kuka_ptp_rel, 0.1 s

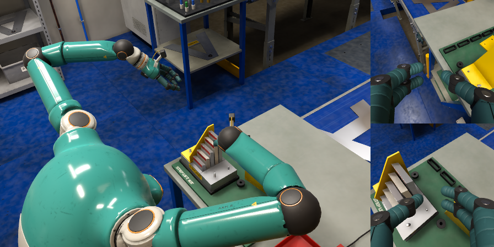R joints 118 68 -87 128 -109 44 -44, 472 -10 190, 45 54 -71, 80 -60 5, 26, tips 0 -22 145, 12 21 146, -12 21 147. L joints 94 118 -64 128 -73 44 -82, 466 315 252, 62 -34 -71, -48 -88 -1, 25, tips 0 22 145, 12 -21 147, -12 -21 146. Torso joints 442. Base. Camera -90 -722 1038, 37 67 -64, 84 -54 -8

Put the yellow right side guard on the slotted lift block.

R: PTP_REL {A1 -0.73, A2 2.06, A3 -0.12, A4 -2.27, A5 9.52, A6 -2.27, A7 -13.69}
R: GRIP(25.5)
L: PTP_REL {A1 0.33, A2 0.17, A3 0.34, A4 0.03, A5 0.21, A6 0.31, A7 0.05}
L: GRIP(26.1)
SET_torso({t1 -1.5})
